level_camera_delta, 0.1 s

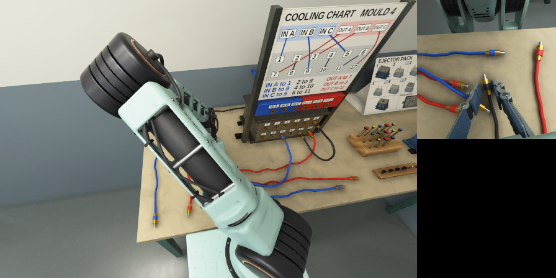R 34 664 326, 18 91 -38, -91 0 -42, 30. Base. Head -9 50. Camera 690, 0 77 64, 100 0 0

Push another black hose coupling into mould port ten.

R500500500500501500470
